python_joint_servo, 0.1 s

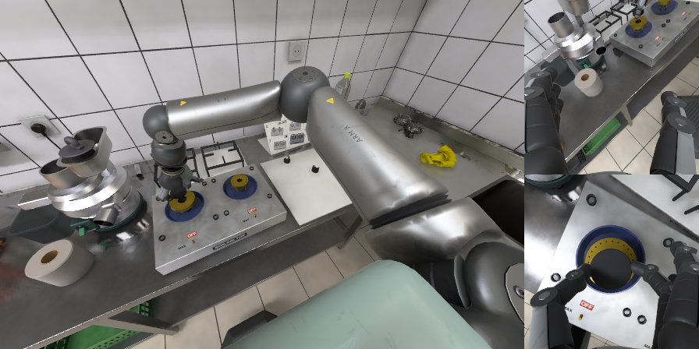R joints 105 6 -104 87 -64 -2 -132, 598 81 1002, 32 19 -93, 56 -83 3, 46, tips 0 -34 144, 23 79 145, 0 30 146, -23 84 143. L joints 104 143 -74 129 -64 45 135, 280 479 1159, 73 -46 -51, -65 -70 -30, 126, tips 0 76 145, 23 -74 147, 0 -74 147, -23 -74 147. Torso joints 743. Base. Head -24 45. Camera 127 -29 1472, 65 -29 -71, -40 -92 0
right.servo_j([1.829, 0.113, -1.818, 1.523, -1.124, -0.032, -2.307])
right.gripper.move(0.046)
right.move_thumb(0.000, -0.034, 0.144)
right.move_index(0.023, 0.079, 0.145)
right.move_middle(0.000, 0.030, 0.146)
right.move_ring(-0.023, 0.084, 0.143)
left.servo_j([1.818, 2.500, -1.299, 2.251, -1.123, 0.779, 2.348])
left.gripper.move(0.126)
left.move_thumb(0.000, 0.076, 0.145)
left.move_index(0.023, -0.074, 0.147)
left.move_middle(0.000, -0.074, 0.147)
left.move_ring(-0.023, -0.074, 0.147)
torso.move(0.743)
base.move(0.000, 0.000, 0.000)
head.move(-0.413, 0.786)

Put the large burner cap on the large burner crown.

right.servo_j([1.806, 0.109, -1.829, 1.525, -1.103, -0.057, -2.306])
right.gripper.move(0.031)
right.move_thumb(0.000, 0.001, 0.132)
right.move_index(0.023, 0.078, 0.145)
right.move_middle(0.000, -0.018, 0.121)
right.move_ring(-0.023, 0.089, 0.140)
left.servo_j([1.818, 2.502, -1.300, 2.251, -1.123, 0.780, 2.347])
base.move(0.000, 0.000, 0.001)
